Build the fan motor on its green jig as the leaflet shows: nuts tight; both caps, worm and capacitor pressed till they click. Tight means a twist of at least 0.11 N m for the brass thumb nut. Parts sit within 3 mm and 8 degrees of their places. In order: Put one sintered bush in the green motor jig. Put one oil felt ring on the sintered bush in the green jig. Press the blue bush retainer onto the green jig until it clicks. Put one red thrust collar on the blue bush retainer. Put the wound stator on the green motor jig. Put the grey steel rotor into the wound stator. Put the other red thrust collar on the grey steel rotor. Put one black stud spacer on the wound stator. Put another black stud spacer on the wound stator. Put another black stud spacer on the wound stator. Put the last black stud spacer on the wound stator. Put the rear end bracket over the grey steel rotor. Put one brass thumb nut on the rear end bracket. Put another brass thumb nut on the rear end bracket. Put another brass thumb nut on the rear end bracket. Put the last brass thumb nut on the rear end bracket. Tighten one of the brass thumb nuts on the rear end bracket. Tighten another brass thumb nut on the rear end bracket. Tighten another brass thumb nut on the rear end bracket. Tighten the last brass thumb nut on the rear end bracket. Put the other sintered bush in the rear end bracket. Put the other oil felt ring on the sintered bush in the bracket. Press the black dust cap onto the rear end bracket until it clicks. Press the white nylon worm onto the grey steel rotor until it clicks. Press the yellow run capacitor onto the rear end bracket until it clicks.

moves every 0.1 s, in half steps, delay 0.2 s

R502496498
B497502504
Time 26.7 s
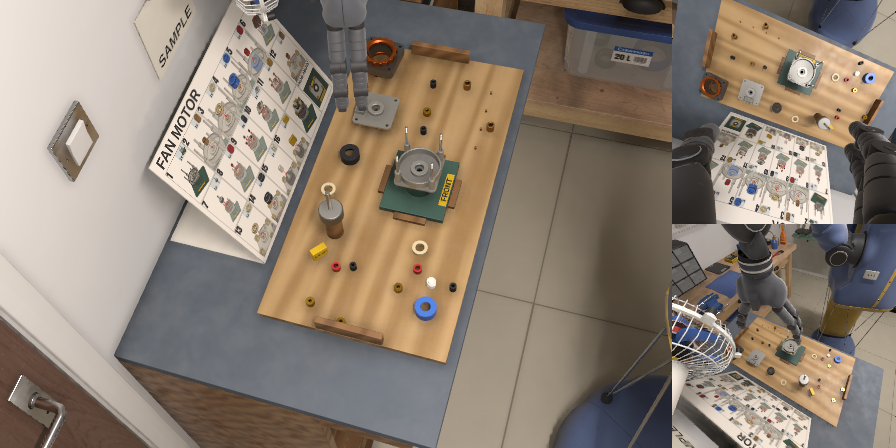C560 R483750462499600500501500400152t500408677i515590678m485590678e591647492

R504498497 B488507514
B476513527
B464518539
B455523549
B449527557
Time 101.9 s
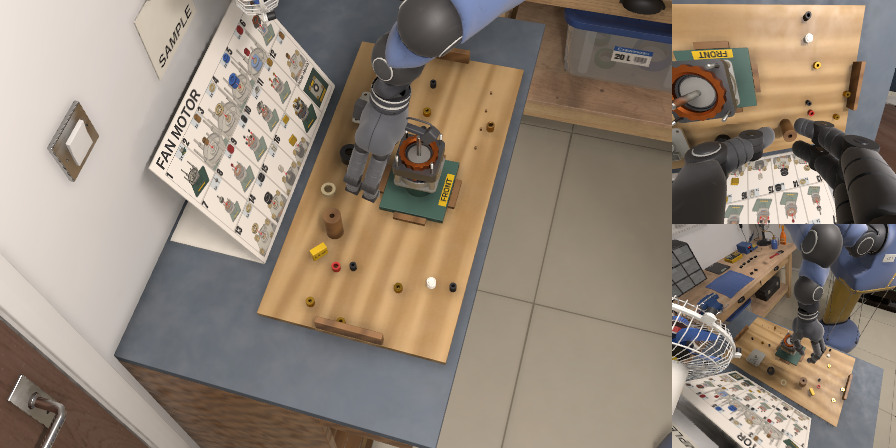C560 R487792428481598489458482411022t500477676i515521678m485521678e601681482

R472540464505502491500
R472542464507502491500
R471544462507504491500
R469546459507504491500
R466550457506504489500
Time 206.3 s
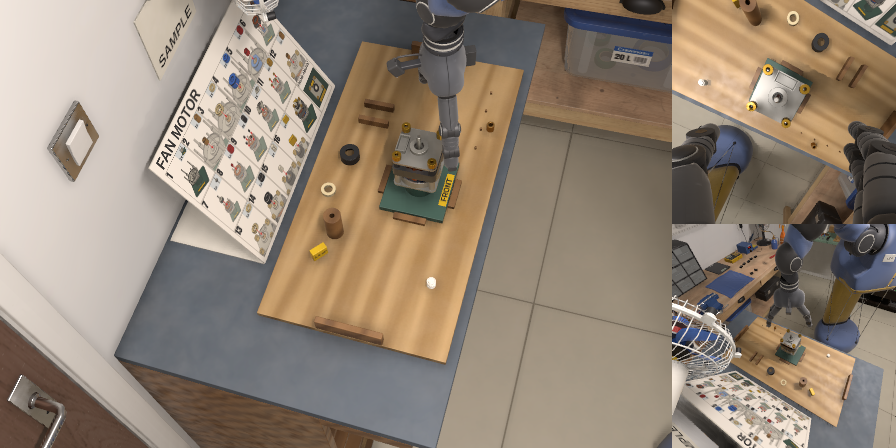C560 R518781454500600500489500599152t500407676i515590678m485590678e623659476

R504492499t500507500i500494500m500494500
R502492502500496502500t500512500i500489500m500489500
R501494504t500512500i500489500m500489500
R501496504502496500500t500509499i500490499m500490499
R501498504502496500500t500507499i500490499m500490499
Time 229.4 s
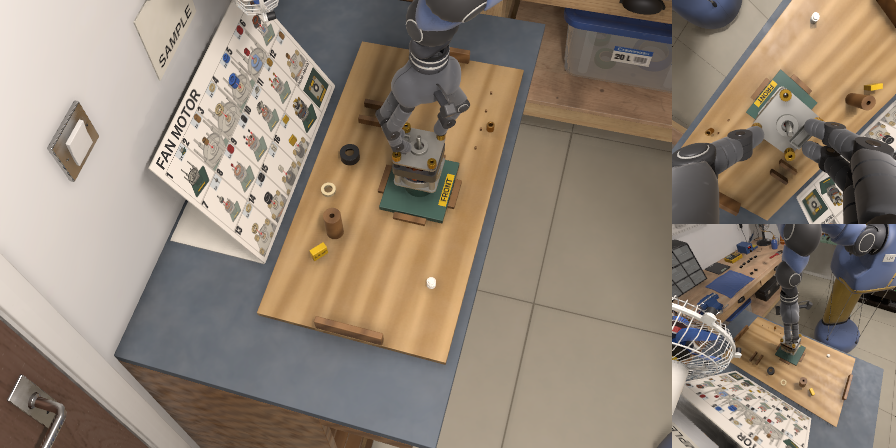C560 R509790453492600499402492485048t500464677i515534678m485534678e617688494

R511510527501600504500e502526514
R512510522503592504500e502502502
R511510514503560504500e504496499
Re503504504
R502510500
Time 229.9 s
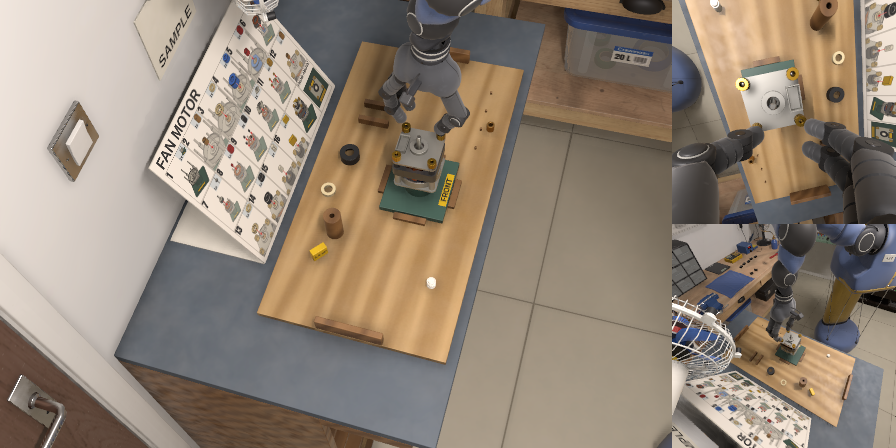C560 R511790460493600505421491560048t500464677i515534678m485534678e617689495

hold
R502508498
R502502498e504496499
R502492498501498504500e508476488
R500492488501472504500t500497501e509460480
R497492480500442502500e507468485
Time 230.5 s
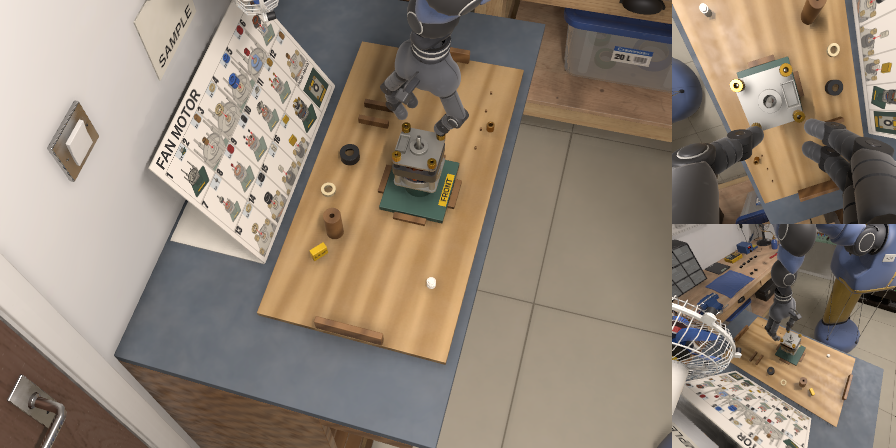C560 R511790460493600505421491561049t500463677i515534678m485534678e618686494

R496492476500424502500t500501499e503482491
R498496474500412502500t500503499e503490495
R501496471500402502500t500503499e501488494
R507496468500396500500e503484491
R513496469498396500500e502480489
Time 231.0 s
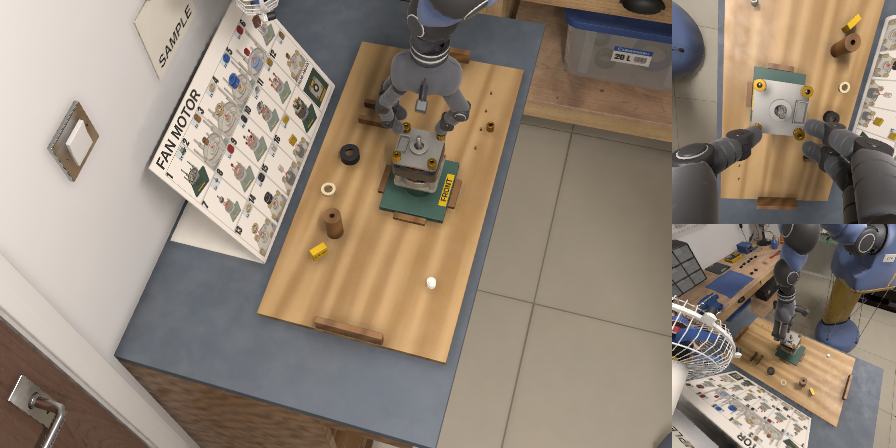C560 R509789455490600501401490504049t500462677i515534678m485534678e619679489

R517496471498398500500t500501500e502494498
R521496478498404500500e502500500
R523498482500410500500
R526496485500408500500
R530496487500404500500
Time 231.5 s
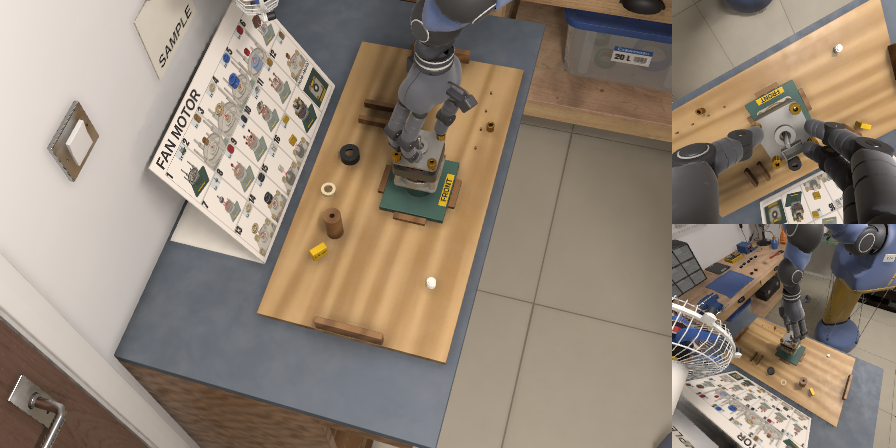C560 R513789448494600493437490423048t500464677i515534678m485534678e620674487

R531496493498402500500
R532496499498400500500e499460468
R531496505500400500500
R530496509500402500500
R529498513500404500500
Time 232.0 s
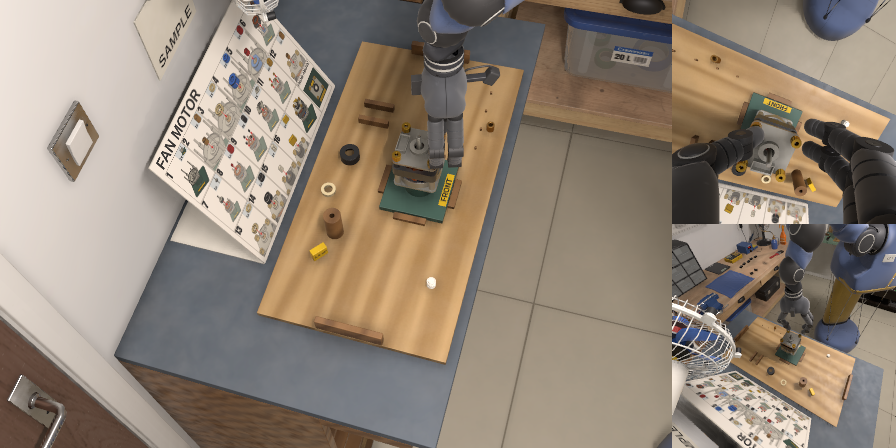C560 R520789446501600491521491403048t500464677i515534678m485534678e622663479

R525496518500404500500
R520496523500404500500e487456449
R516496524500404500500e485456446
R513496526500404500500e483462448
R507496527500406500500e483466450
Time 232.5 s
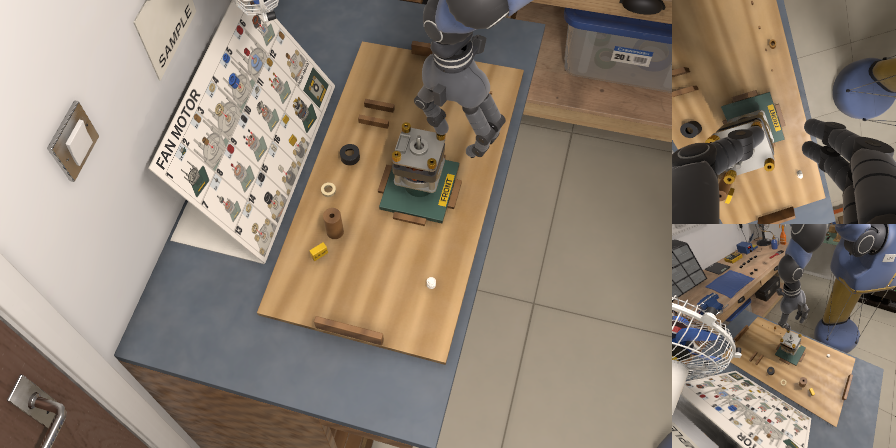C560 R526789451508600496589491455048t500464677i515534678m485534678e620650466

R503496528500404502500e481470450
R497496529500402502500e479472449
R493496528500402502500
R486498525500400500500
R481498521500396500500
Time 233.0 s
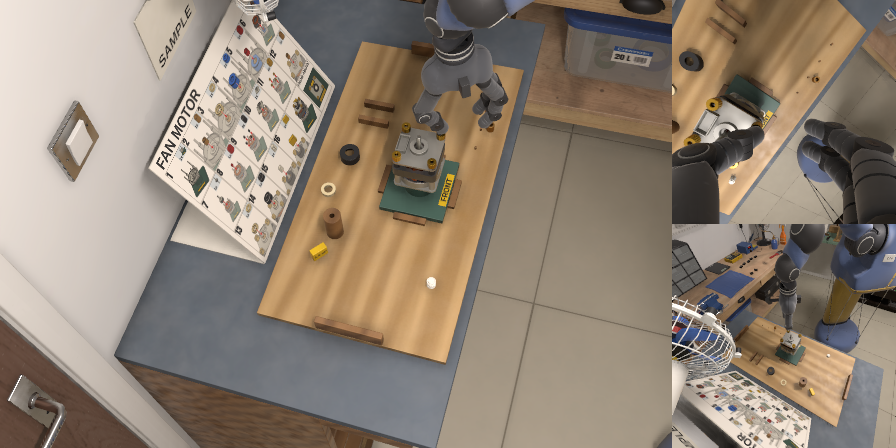C560 R526789458508600504591491541048t500464677i515534678m485534678e617641452

R476496516500396502500
R475496510500400502500e485498484
R477496506500400502500e490506502
R474498502500398502500e491508508
R473496497500400502500e489508506
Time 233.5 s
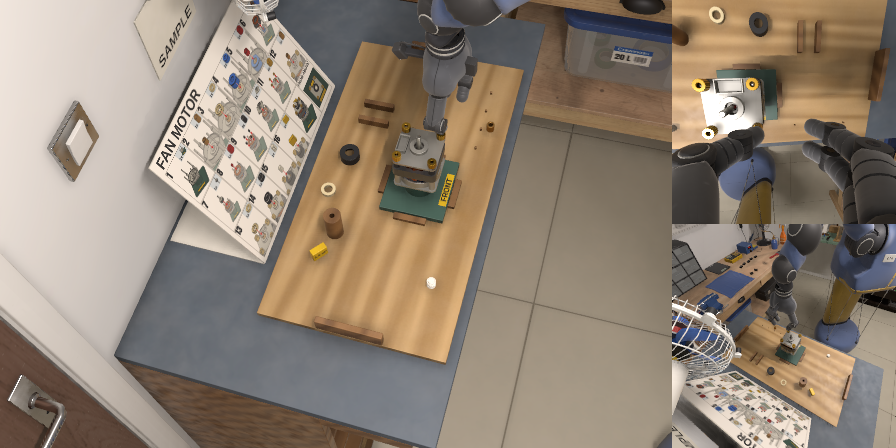C560 R520789463502600509520491598048t500464677i515534678m485534678e613638444

R483496495500434500500e491508506
Re493508505
hold
R504496499500500502500
hold
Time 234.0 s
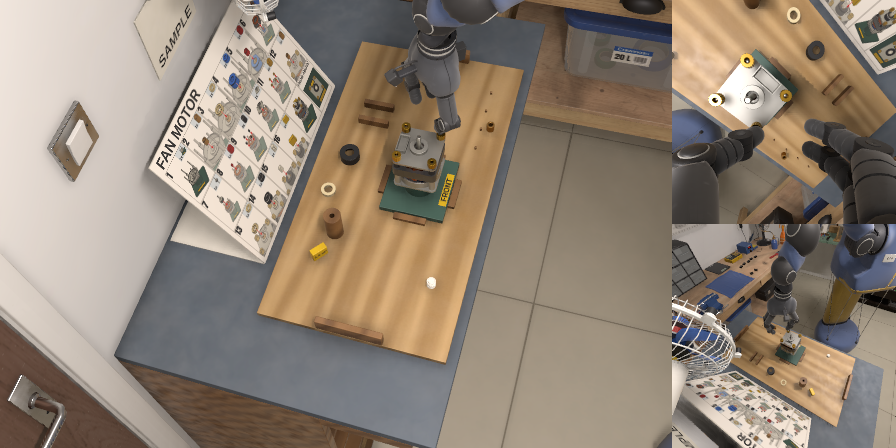C560 R515789463497600509463491593048t500464677i515534678m485534678e612638443

hold
R502506498e487516518
R504514497500506500500e489528541
R513512502500538500500e497534555
R523510504500574500500
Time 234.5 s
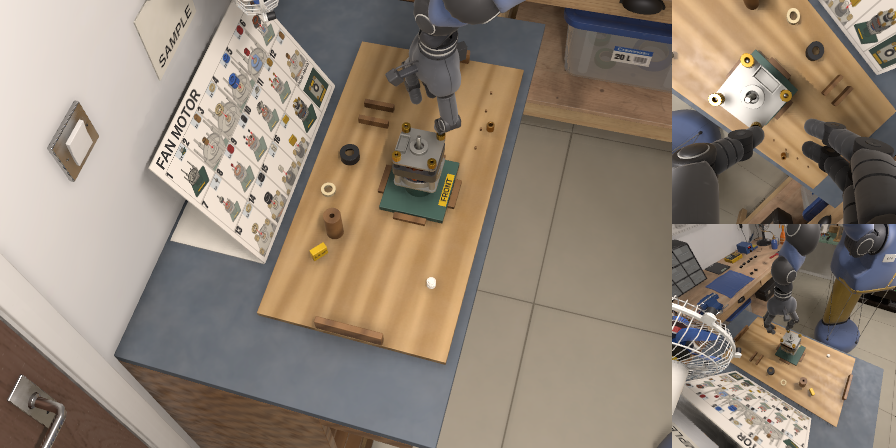C560 R515790463496600509464490593047t500465676i515534678m485534678e613639447

R529508503502592500500t500498501
R532508497502600500500
R533508490504604499500
R530508487504604499500
R528508483504604497500t500496502
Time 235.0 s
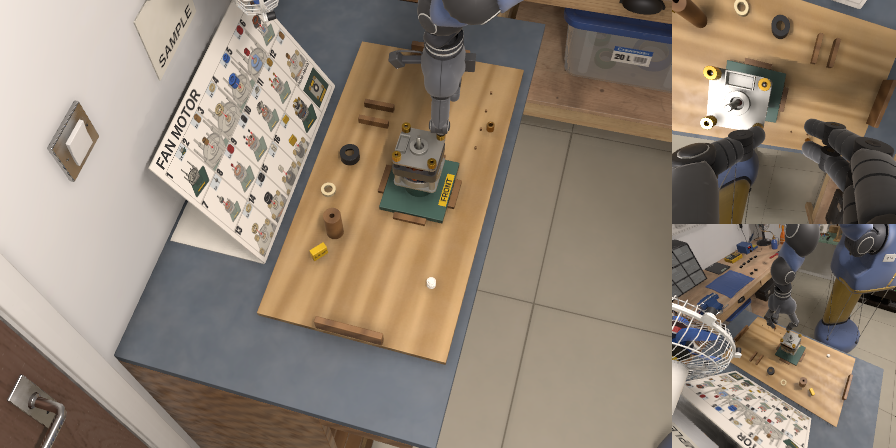C560 R521790462502600507533493594046t500466676i515534678m485534678e617646459

R525506478503602495500
R520508474501602496500t500495502
R515508471501602496500
R511508470501600496500
R505508469501598496500t500494502e488544535
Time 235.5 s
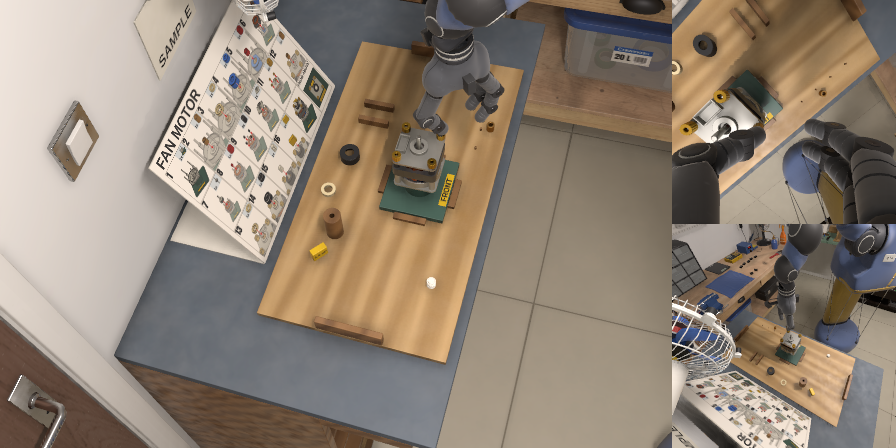C560 R527790456507600501598493520046t500466676i515534678m485534678e621655471

R499508470499596496500e486546535
R495508470499596494500
R489508473497594496500t500494502
R486508478497590496500
R484508480495586497500e485550533
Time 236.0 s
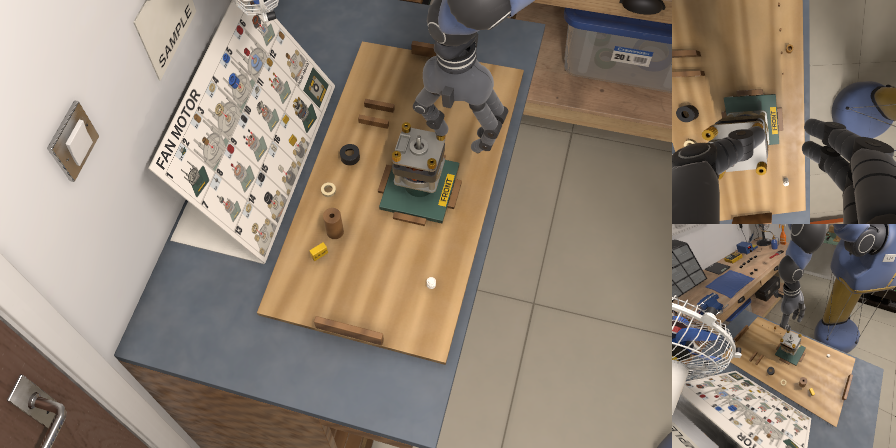C560 R525790449506600496583493444047t500465677i515534678m485534678e622665481

R481510483495586497500t500494501e485536521
R478510488498590498500t500494501e488540522
R474510490498594498500e489552532
R473508497496598501500e492558536
R472510505496600501500e492556536
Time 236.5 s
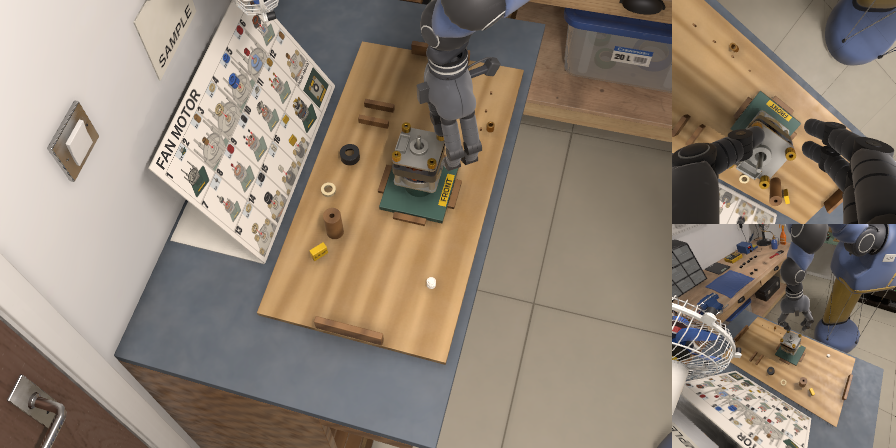C560 R519790445500600493507493401048t500463677i515534678m485534678e620674487

R473508509496600501500e494556534
R476510514496600501500e495554531
R479510518496602503500e497550529
R484510523496602503500t500495502
R488510526499604504500
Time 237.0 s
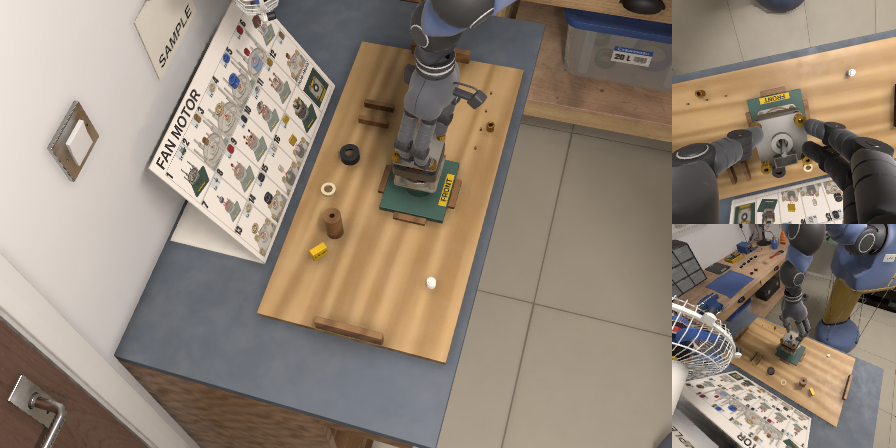C560 R512790448494600494432492427048t500464676i515534678m485534678e617683492

R495510527499606504500
R499510529499606504500
R505510528499604504500t500495502e501532516
R509510527501598504500e502524512
R512510522501590504500e503506504
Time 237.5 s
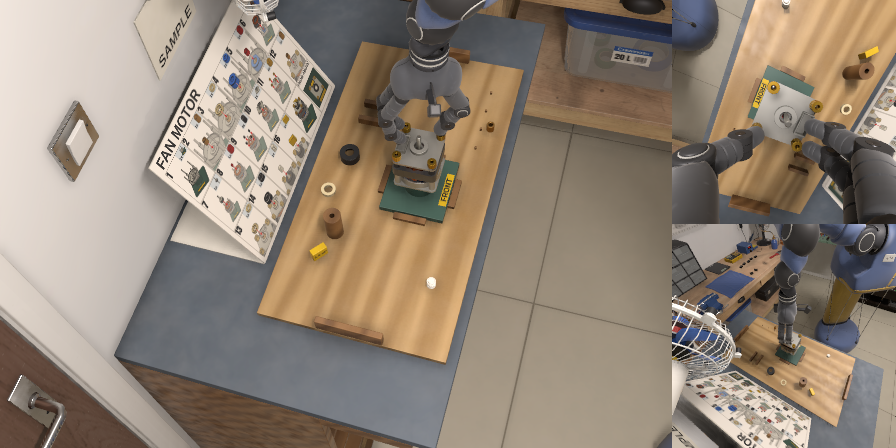C560 R509790456491600501401491513048t500464677i515534678m485534678e617690495

R510510512501560504500e504500501
R505510503503526504500
Rt500495501
hold
R502510498
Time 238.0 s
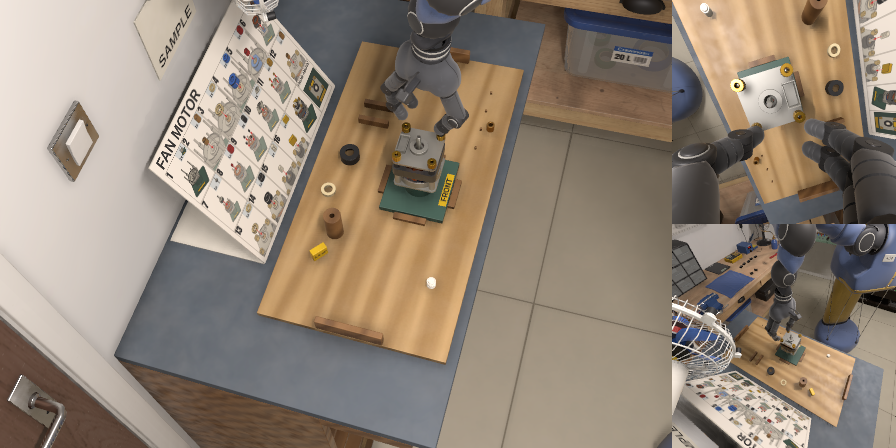C560 R511790460493600505422491562048t500464677i515534678m485534678e617689495

R502502498e504498501
R501492496501498504500e508478490
R500490488501472504500e511462482
R497490480500440502500t500498501e507468485
R496492476500422502500t500503499e503482491
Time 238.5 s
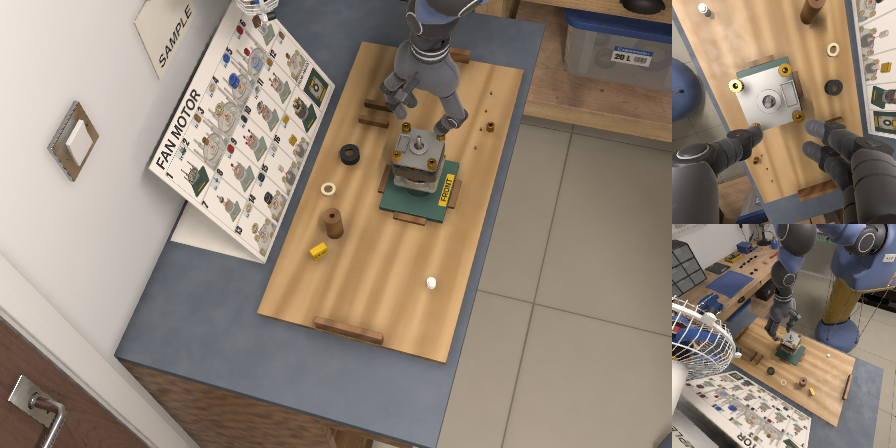C560 R510789460493600505420491559051t500460678i515534678m485534678e618684492

R498496474500412502500t500504499e503490495
R501498471498402502500t500504499e503488493
R507496468498398500500
R513494469500396500500
R517496471500398500500e502494498
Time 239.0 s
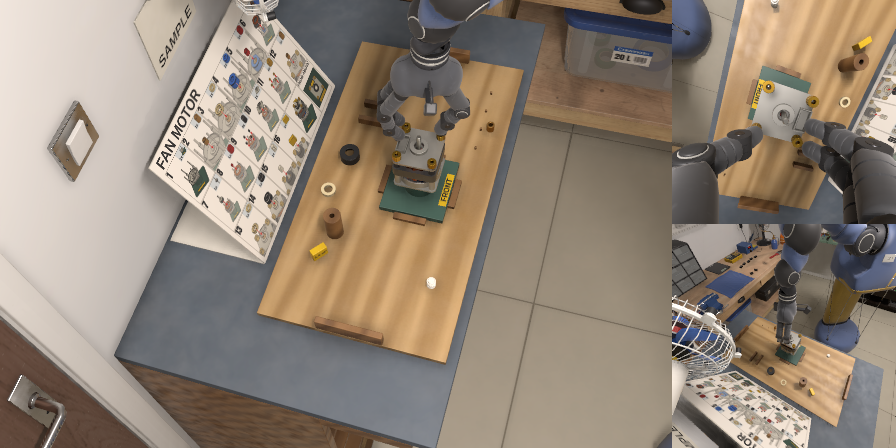C560 R509789453490600499402490485049t500463677i515534678m485534678e619677489

R520496476498404500500e502498500
R523498482498410500500
R526496485500408500500
R531496489500404500500
R531496493500402500500
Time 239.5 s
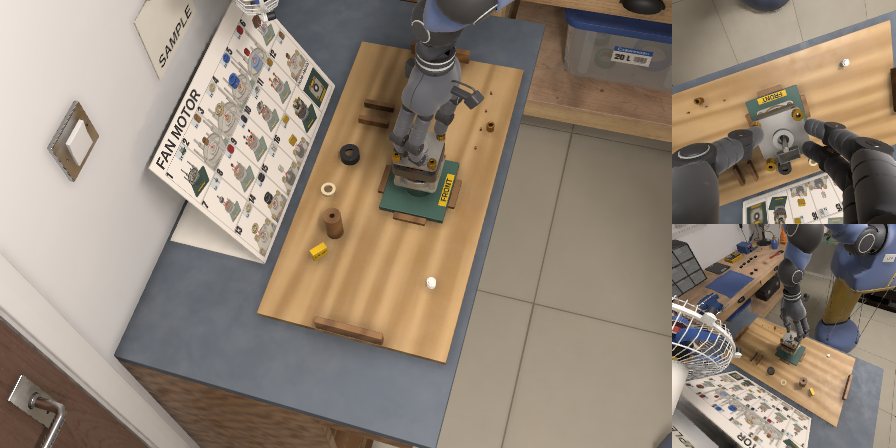C560 R514789447495600492450490414048t500464677i515534678m485534678e621672486

R532496499500400500500e499460468
R531498505500400500500e497454460
R530496509498402498500e495456460
R529496513500404498500e493458459
R525496518500404500500e493458457
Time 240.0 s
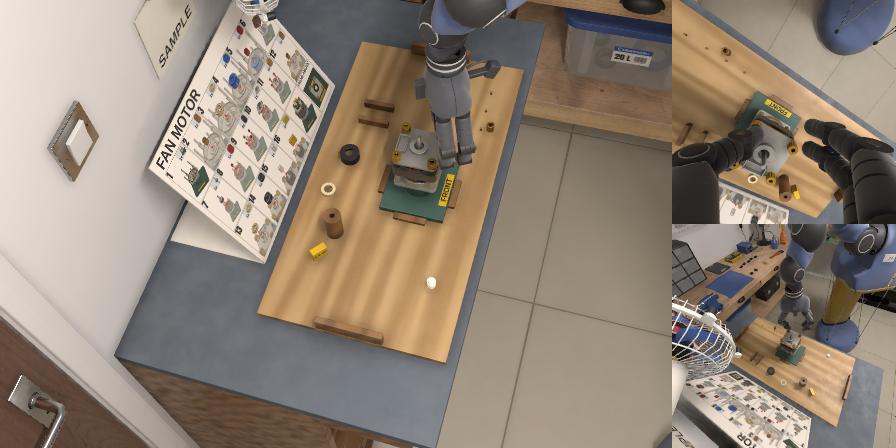C560 R522789446504600492546491412048t500464677i515534678m485534678e621660476

R522498521500404500500e490460453
R516496524500404500500e488460451
R511496527500404500500e483462450
R507496527500406500500e483466450
R501496528500404500500e481470450
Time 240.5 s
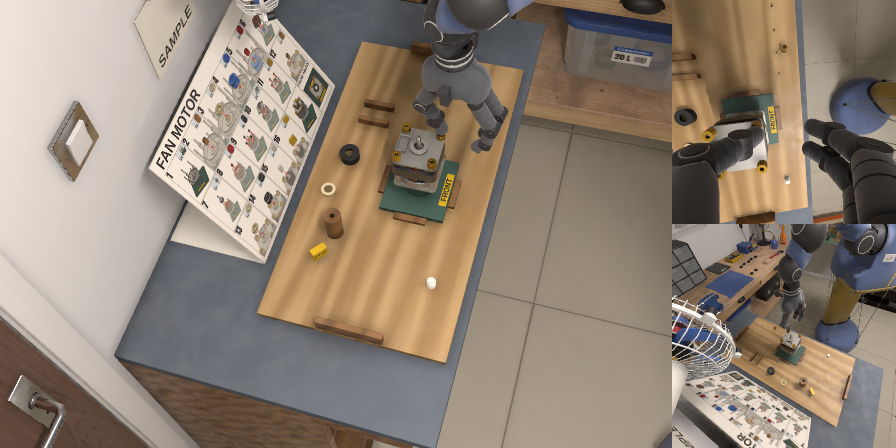C560 R527789452509600497596491472048t500464677i515534678m485534678e620648463

R497496529500402502500e479472451
R493496528500400502500e479474451
R488496524500398502500e475480451
R481496521500398500500e474484454
R477496518500398500500e476490470
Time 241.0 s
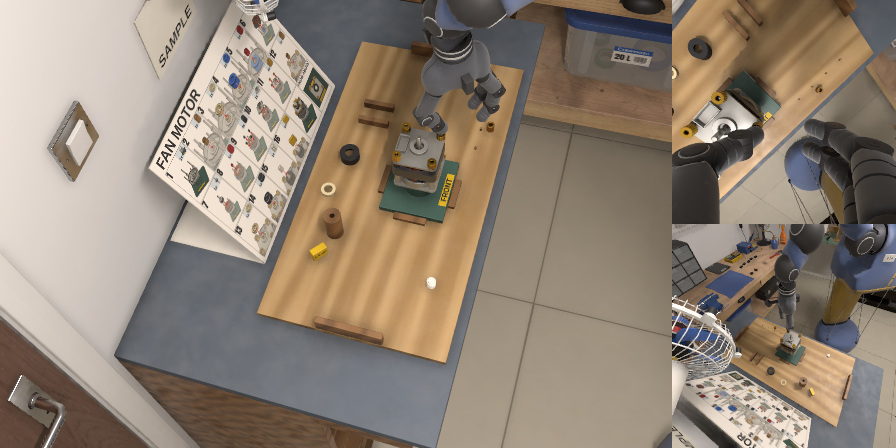C560 R525789460507600505581491558048t500464677i515534678m485534678e615639449

R475498510500398502500e484500489
R475498506498400502500e490506500
R474496500500398502500e490508504
R473496497500402502500e489508506
R483496495500434502500e491508506
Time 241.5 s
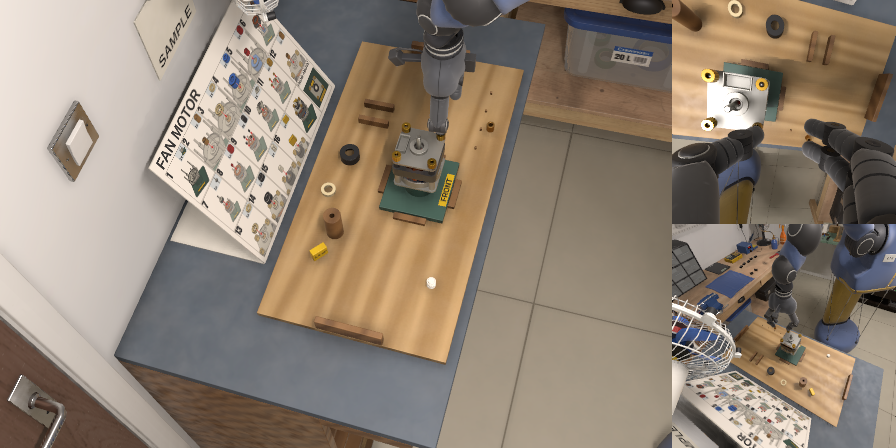C560 R517789463499600509492491599048t500464677i515534678m485534678e613638443

Re491508508
R502496498500496500500
hold
R504498499
R504506499e493516519
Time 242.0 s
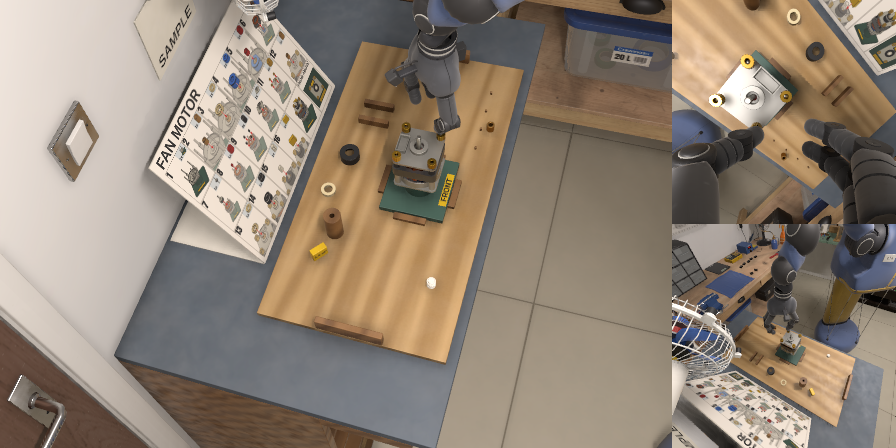C560 R515789463496600509463491592048t500464677i515534678m485534678e612637443

R506516499500504500500e492528538
R512514500500534500500e499536555
R523512504500570500500
R529510503502592502500t500498501
R532510499504600499500
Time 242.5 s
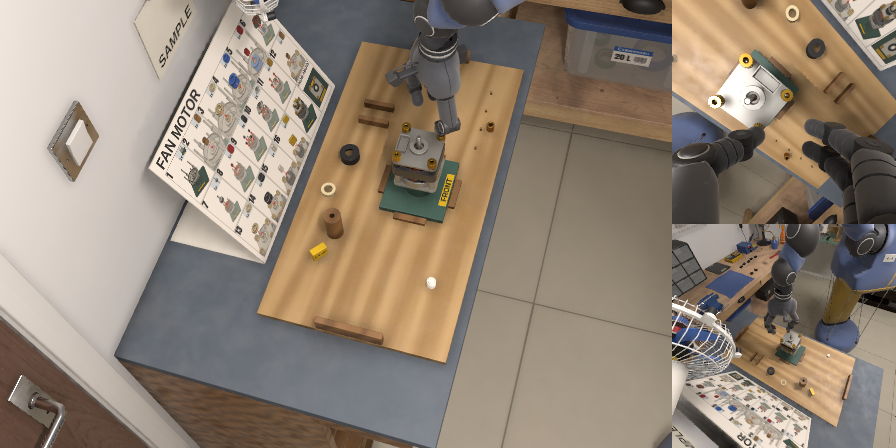C560 R516790463498600508479492597046t500466676i515534678m485534678e614642452

R533510492504604499500
R530508487504604497500t500497501
R529508483504602497500t500496502
R525508478503602495500
R522508474503602495500t500496502
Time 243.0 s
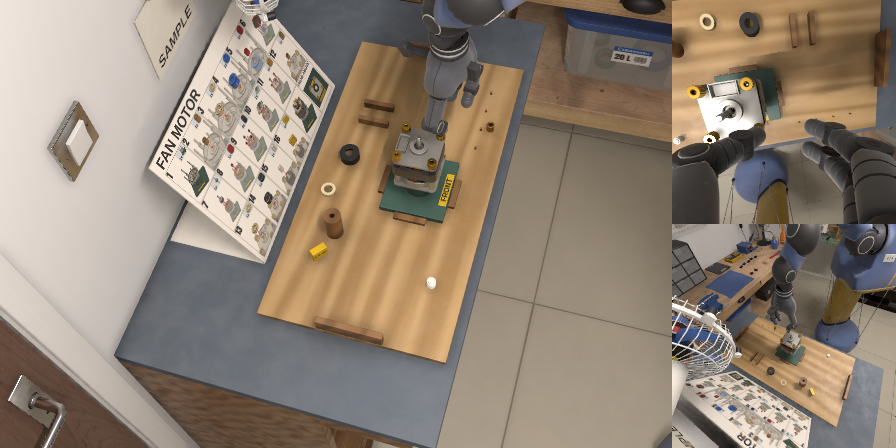C560 R524790461504600505564493576046t500466676i515534678m485534678e619649464

R517508471503602495500t500495502
R511510470501600496500
R507510468499598496500t500495502e488544539
R501510469499596494500e486546537
R495510470499596494500e482552540
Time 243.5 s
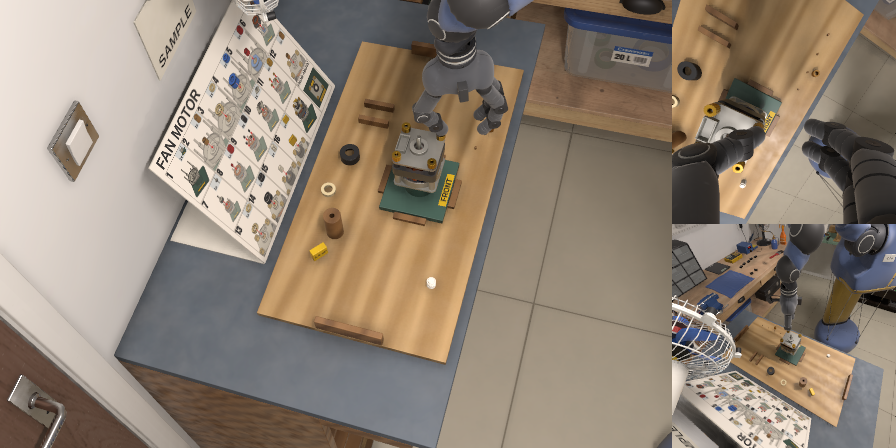C560 R527790454506600499600494495046t500465676i515534678m485534678e622658475

R489510471497594494500t500495501e485556541
R488510476497590496500
R486510480497586496500
R483510485495586497500e486538523
R478510490495590497500t500496502e488536522
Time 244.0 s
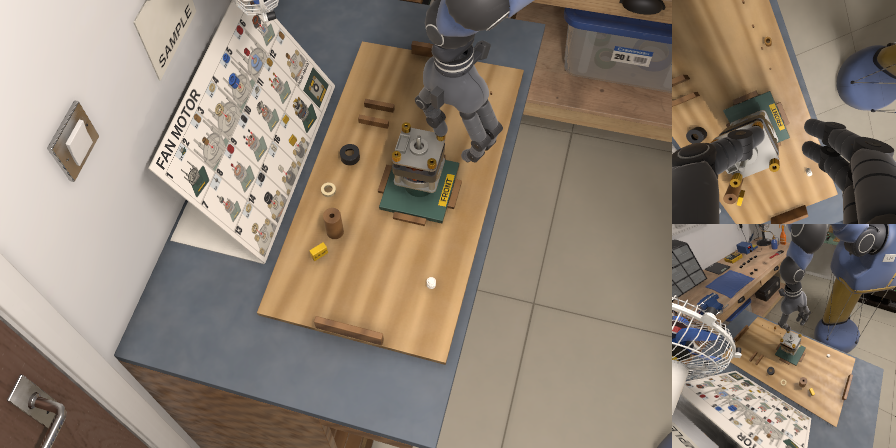C560 R524790447503600494562493422048t500464676i515534678m485534678e621670484

R478510492496596499500e487548529
R477510496496598499500
R476512502496600499500t500497501
R477512508496602499500t500498501
R480512512494602501500
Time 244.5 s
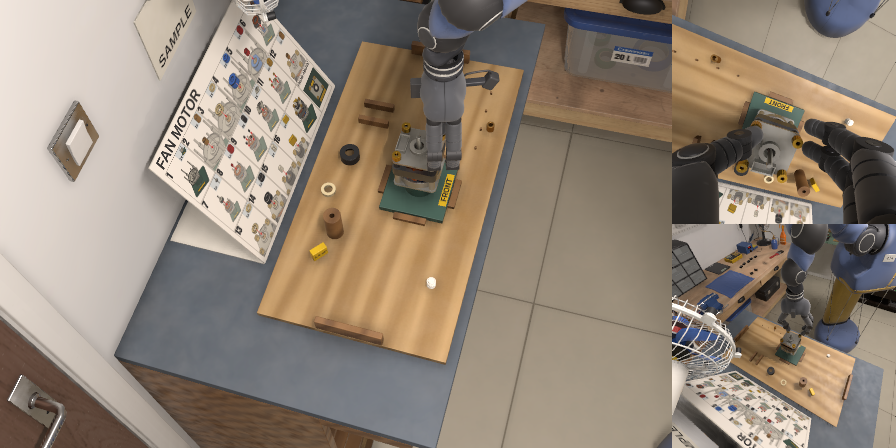C560 R516790446497600493483492402049t500463677i515534678m485534678e619678489

R482512515494602503500
R485512519496606503500t500498501e496548525
R488512522496606501500e496542521
R494512523496606503500e498542523
R498512527497608505500t500499501e502542524
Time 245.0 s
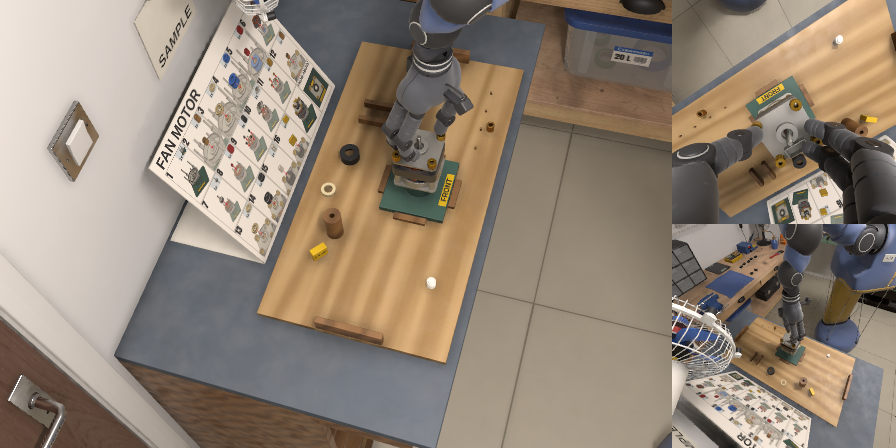C560 R510790451492600498411492455049t500463677i515534678m485534678e617686493

R503512528499606504500
R508512525499600504500t500499501
R510512523501594504500e504520511
R508512513501566504500t500499501e507502503
hold
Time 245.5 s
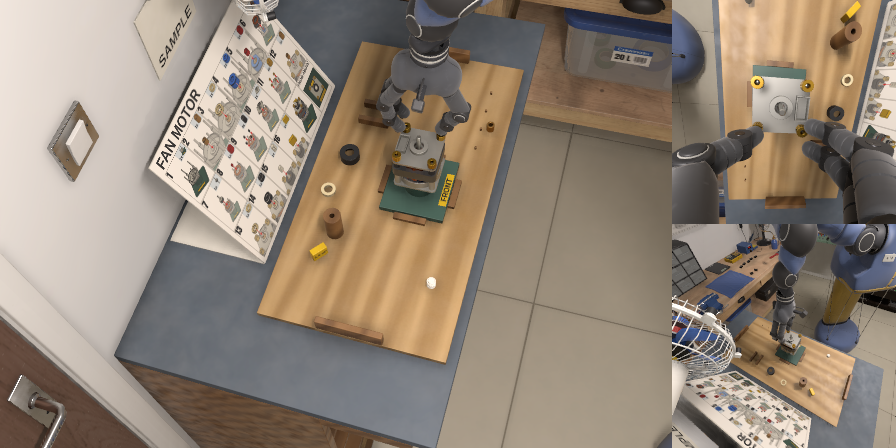C560 R511790459493600504415492551049t500463677i515534678m485534678e616690495

R500510498503508506500
Rt500499501
hold
hold
R499502496e506488497
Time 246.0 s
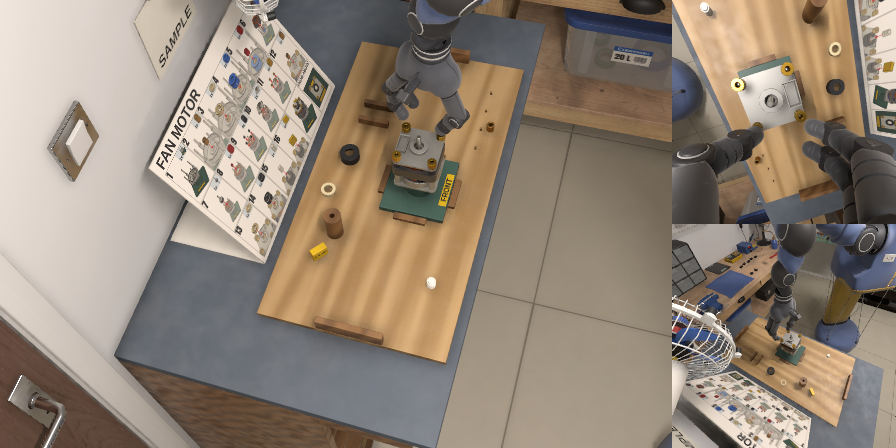C560 R511790460494600505422492561049t500463677i515534678m485534678e617689495

R500488498t500500501e509460482
R500474498e513442471
R504462497500498502500t500504499i500498500m500498500e517436467
R510464496500468500500t500513499i500489500m500489500e515448471
R514478498499430496500t500514499i500488500m500488500e509464480
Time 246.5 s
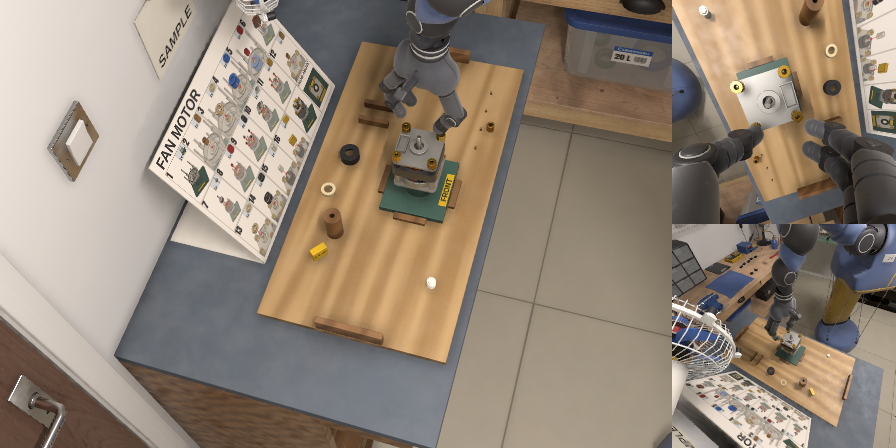C560 R511786460493600506421491561048t500464677i515534678m485534678e619677488

R514492498499408492500t500511500i500488500m500488500e503474483
R511496496499404492500t500504499i500497499m500497499e497476482
R511498494499404494500t500502500i500498500m500498500e497478480
R513494494497402494500t500505498i500496499m500496499e499476480
R513494496495402495500t500500501i500500501m500500501e496476478
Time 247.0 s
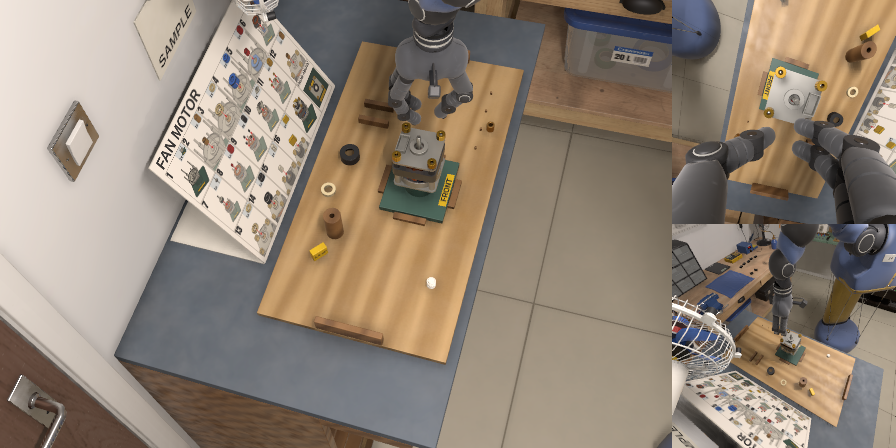C560 R514784459496600501402497479021t500478676i515522678m485522678e621667482

R513496496493402497500t500503500i500498500m500498500e496474476
R513498496494402499500t500499500i500501500m500501500
R513498496494400499500t500499500i500499500m500499500
R513496494492400499500
R511496494490398502500e491472469
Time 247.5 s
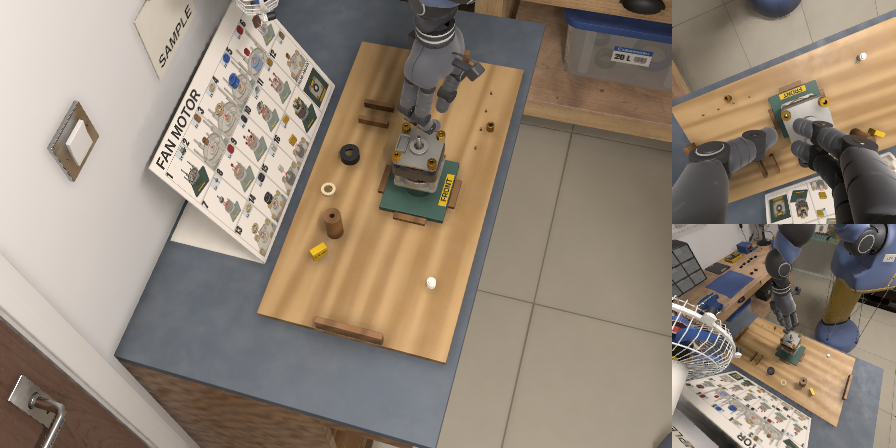C560 R516784458501600495448496414018t500480676i515520678m485520678e621659475

R513496494489398504500e490472465
R513496496489398504500
R513498494489400506500
R510504496490428504500
R508514497e486516513
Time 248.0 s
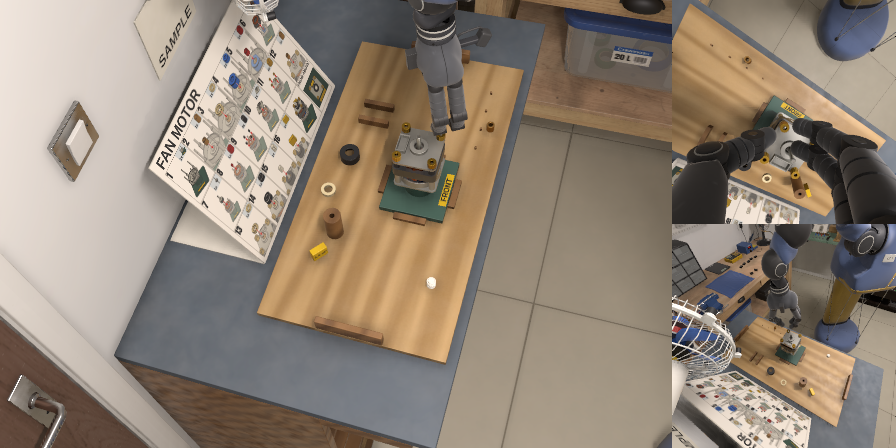C560 R519784456506599489538488408018t500479676i515519678m485519678e620651466

R502522500498494500500e488538537
R502528500e488540537
R502526500e486528523
R504520497
R503514495
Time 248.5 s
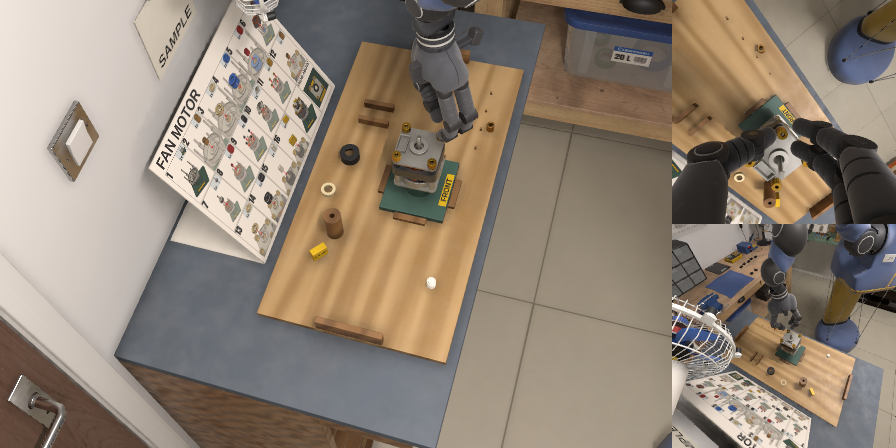C560 R519790456507599488551486415018t500479676i515519678m485519678e618656471

R504512497
R502506500
hold
hold
R504498499
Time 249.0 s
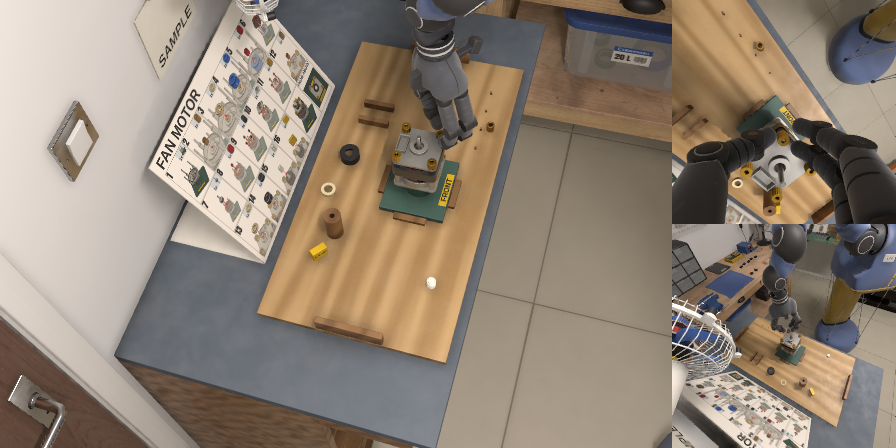C560 R519793456507599488551486415018t500479676i515519678m485519678e617657472

R502500500t500504500i500496500m500496500
R502500500i500495500m500495500
Rt500505500i500495500m500495500
Rt500505500i500495500m500499500
Rt500504500i500495500
Rt500499500i500495500
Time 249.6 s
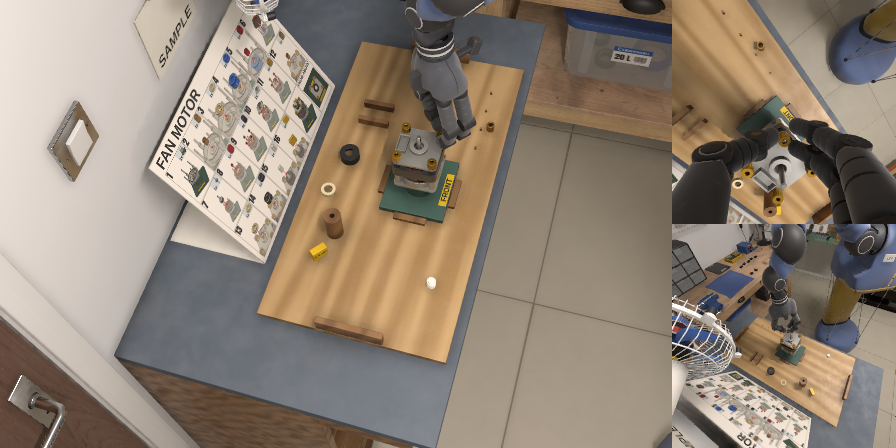C560 R519794456507599488551486415009t500484677i515514678m485516678e617658472

Rt500499500i500495500
Rt500505498i500498499m500496499
Rt500513495i500493496m500490496
Rt500514494i500493496m500489496
R504498497500504502500t500510496i500496498m500491497
R506498497500526502500t500511495i500498499m500490496
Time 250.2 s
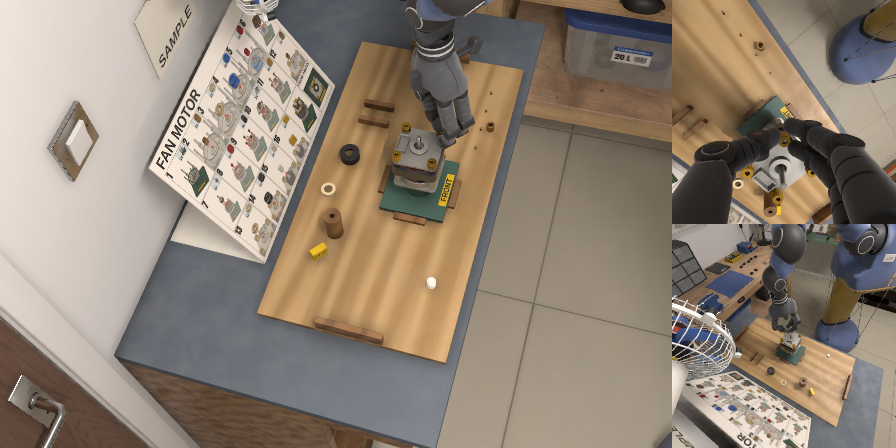C560 R519794456507599488551486415002t500487676i515506676m485516678e617658472

R507500495500550500500t500513494i500497499m500488495
R507500495500562500500t500515493i500495498m500486494
R505500493500564500500t500517492i500494497m500484493
R505498493500566500500t500518491i500494497m500482493
R505498493500562500500t500519491i500493497m500481492e516532532
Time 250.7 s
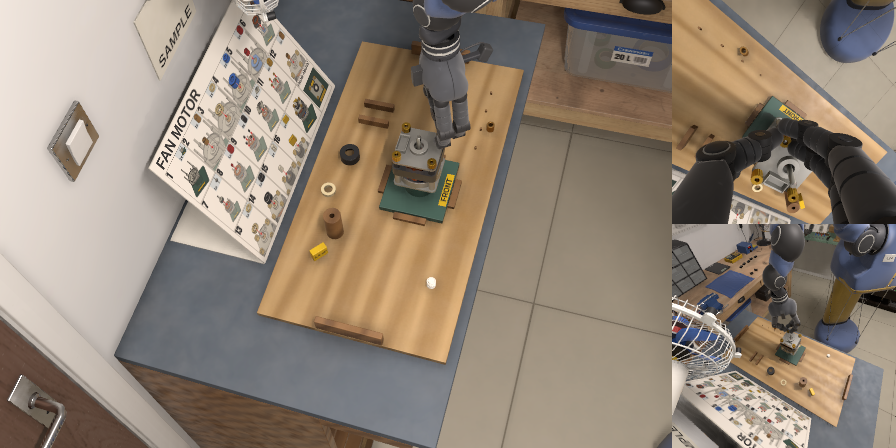C560 R520794456501599486512486402000t500488675i515501674m485516678e623665481

R503498493500538500500
R501498496500514500500
R501500496
Rm500480492
Rt500515493i500496497m500485494
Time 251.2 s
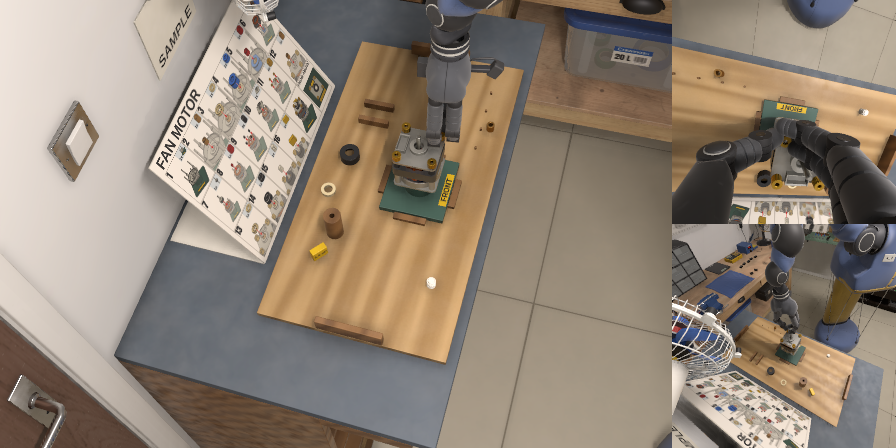C560 R520794455497599486483486403000t500488675i515500674m485516678e627668485

Rt500505498i500499499m500495498
Rt500499500i500501500m500501500
Rt500498500i500502500m500502500
Rt500497500i500503500m500503500
Rt500497500i500505501m500504500
Rt500494500i500513503m500506500
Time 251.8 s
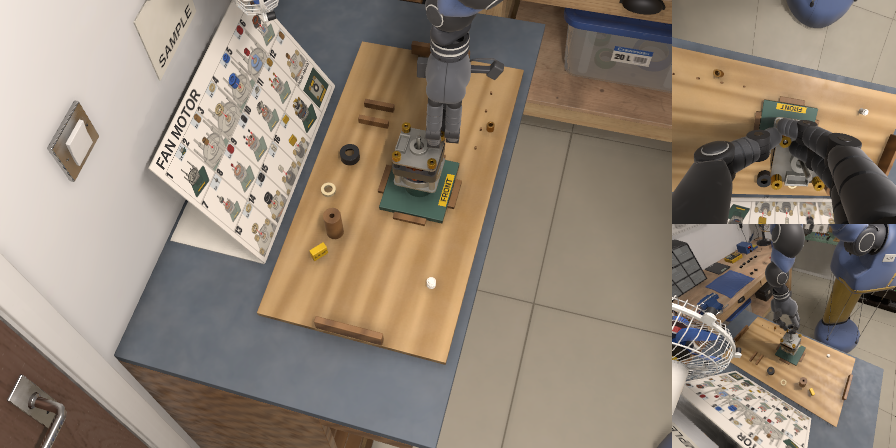C560 R520794455497599486483486403002t500485676i515502673m485518678e627668485

Rt500494500i500514503
Rt500496501i500512503
Rt500499501m500499500
R502494500500494500500i500504501m500496500
R500492502500462500500
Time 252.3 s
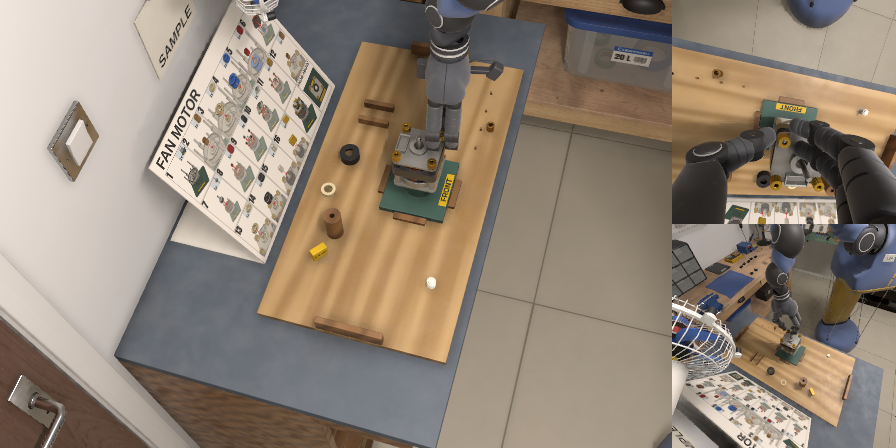C560 R520795455497599486483486403019t500478677i515517677m485523678e627668485

R501492504500424500500
R499494504502406500500
R496494503502410500500e450456435
R498496500500442500500
Rt500505500i500497500m500497500
